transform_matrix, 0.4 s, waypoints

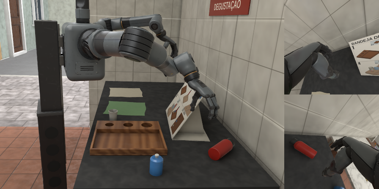R 486 -395 219, -1 0 -100, 45 -89 -1, 84, tips 17 -4 123, 28 97 125, 6 97 125, -17 97 121. L 618 229 359, -1 0 -100, -99 -11 1, 58, tips 17 -10 124, 27 -84 125, 6 -84 125, -16 -85 121. Base. Camera -98 -1232 577, 33 90 -29, 94 -34 4
right matrix: 0.892 0.452 -0.014 0.486 0.452 -0.892 0.002 -0.395 -0.012 -0.008 -1.000 0.219; gripper: 0.084; thumb: 0.017 -0.004 0.123; index: 0.028 0.097 0.125; middle: 0.006 0.097 0.125; ring: -0.017 0.097 0.121
left matrix: 0.108 -0.994 -0.007 0.618 -0.994 -0.108 0.000 0.229 -0.001 0.007 -1.000 0.359; gripper: 0.058; thumb: 0.017 -0.010 0.124; index: 0.027 -0.084 0.125; middle: 0.006 -0.084 0.125; ring: -0.016 -0.085 0.121
base: 0.000 0.000 0.000

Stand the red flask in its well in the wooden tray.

right matrix: 0.892 0.452 -0.011 0.483 0.452 -0.892 0.000 -0.394 -0.009 -0.005 -1.000 0.221; ring: -0.018 0.098 0.121
left matrix: 0.108 -0.994 -0.003 0.616 -0.994 -0.108 -0.001 0.230 0.001 0.003 -1.000 0.361; ring: -0.016 -0.084 0.121
base: -0.027 -0.001 0.048
